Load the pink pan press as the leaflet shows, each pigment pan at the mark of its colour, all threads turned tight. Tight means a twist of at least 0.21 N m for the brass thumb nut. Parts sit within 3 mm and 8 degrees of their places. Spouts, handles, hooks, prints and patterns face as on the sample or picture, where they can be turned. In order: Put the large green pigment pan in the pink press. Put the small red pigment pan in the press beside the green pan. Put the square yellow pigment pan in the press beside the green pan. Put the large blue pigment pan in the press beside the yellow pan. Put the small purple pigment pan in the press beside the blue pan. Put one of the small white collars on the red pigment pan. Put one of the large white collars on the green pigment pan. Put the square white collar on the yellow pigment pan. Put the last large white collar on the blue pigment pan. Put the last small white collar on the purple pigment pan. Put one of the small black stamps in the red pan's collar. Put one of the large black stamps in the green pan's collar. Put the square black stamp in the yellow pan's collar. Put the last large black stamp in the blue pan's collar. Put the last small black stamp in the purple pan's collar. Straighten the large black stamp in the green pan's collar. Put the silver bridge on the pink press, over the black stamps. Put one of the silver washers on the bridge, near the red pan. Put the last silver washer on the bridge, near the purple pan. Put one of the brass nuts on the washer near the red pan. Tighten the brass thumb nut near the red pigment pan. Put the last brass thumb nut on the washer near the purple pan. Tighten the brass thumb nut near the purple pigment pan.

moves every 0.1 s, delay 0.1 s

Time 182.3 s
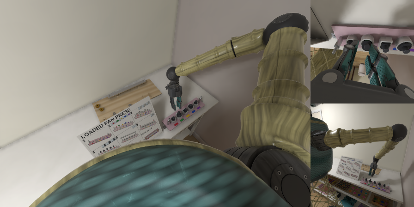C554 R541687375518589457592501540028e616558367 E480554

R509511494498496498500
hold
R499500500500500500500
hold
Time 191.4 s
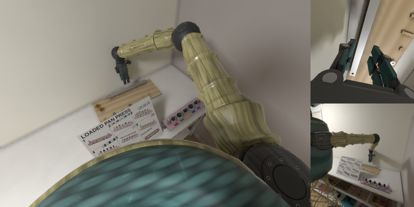C554 R440682437500600500554499416040e534570384 E480554

R500506500
R500513500
R500520500
R500525500
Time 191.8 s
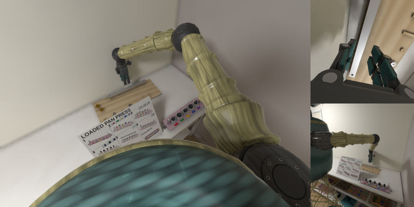C554 R440686437500600500555500416040e533573384 E480554

R500530499e494521499
R500533499e494523498
R499529500e495520497
R500524500
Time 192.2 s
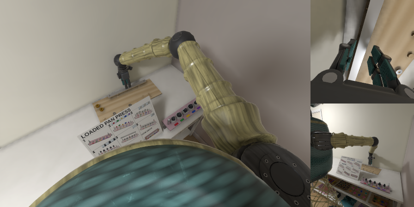C554 R440699437500600499554499416040e530583383 E480554

R500516499
R500509500
R500503500
hold
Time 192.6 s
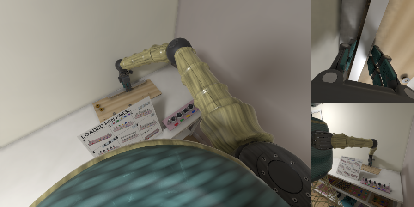C554 R440706437500600500555500416040e528586383 E480554

hold
R499500500500500500460
hold
hold
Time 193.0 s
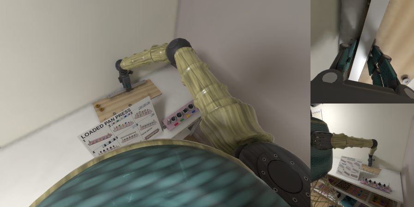C554 R440706437500600500555500416030e528586383 E480554

hold
hold
hold
R506491498
R514483495
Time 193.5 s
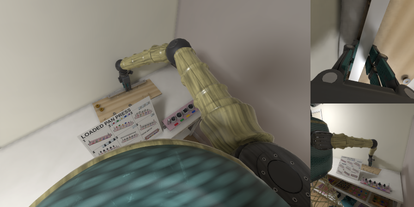C554 R441705437500600500555500416027e530585383 E480554

R529479491e536476506
R542481485500499500500e547474506
R548485483e550474504
R549488483499499500500e548476501
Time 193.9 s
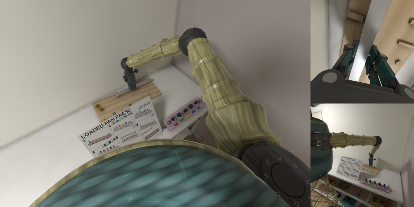C554 R457698432500600501555501417027e547574385 E480554

R551490483e548479499
R552491483499499500500e551482496
R552490484e550483494
R552492484499499499500e549487492
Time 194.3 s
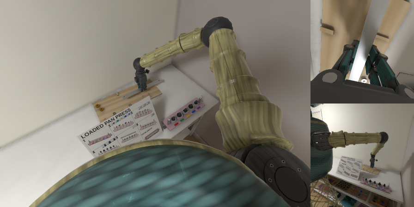C554 R480693425499600501556501417027e569565384 E480554

R552492486
R552492487
R551491487500499500500e547489486
R552491486e550492483
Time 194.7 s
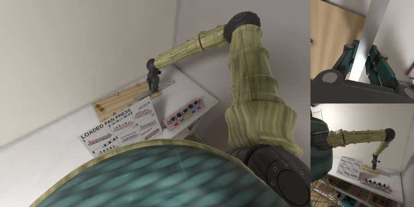C554 R503690419500600501558501418027e591559379 E480554

R552491484e548492481
R550491482499499499500e547491479
R547491477e546493477
R546491473500499500500
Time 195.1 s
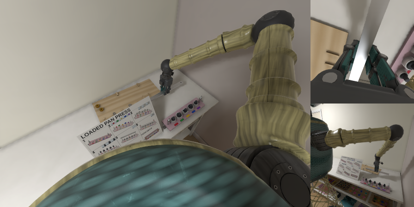C554 R525687411500600500559500419027e612556369 E480554

R543491468500499500500
R540491464e544498470
R536491461499499499500e545502467
R534493459e544504465
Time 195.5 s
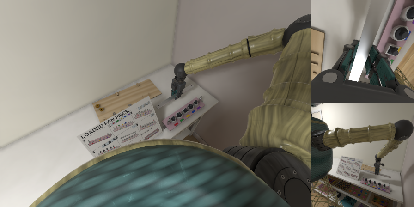C554 R543683396500600501560501420027e632555356 E480554

R532496460e541506465
R529500463500499500500e536511466
R521507473e523511477
R512511484e511508489
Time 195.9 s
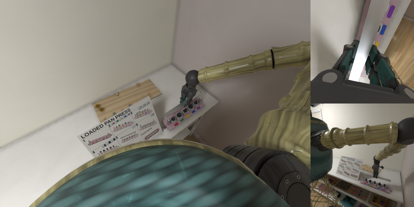C554 R555684381499600501561501421027e648559342 E480554

R503507494e502504498
R500502499
hold
hold
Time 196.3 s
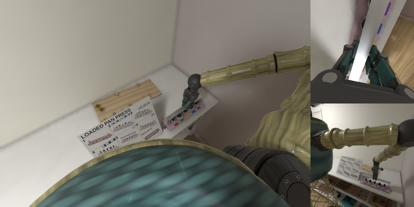C554 R557686379500600500561500421027e649560341 E480554

hold
R499501500
R499503500
R499503499
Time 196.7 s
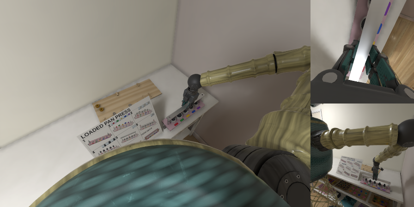C554 R557687379500600500561500421027e648560341 E480554

R499504499
R500504499
R500504500
R499504500
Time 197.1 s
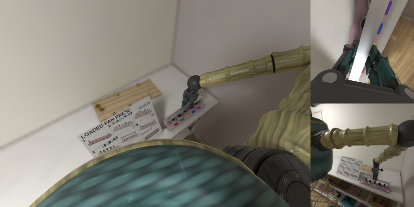C554 R557689379500600500561500421027e647560343 E480554

R499504499
R500504499
R500504499
R499505500
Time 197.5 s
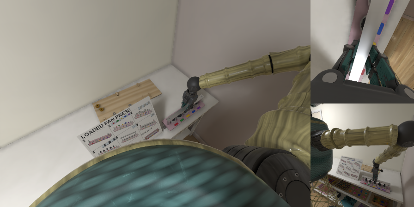C554 R557692379500600500561500421027e646561344 E480554

R499504500
R499504500
R500504499
R500504499
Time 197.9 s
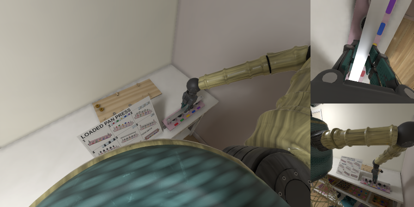C554 R557694379500600500561500421027e645561345 E480554

R499504499
R499502500
hold
hold
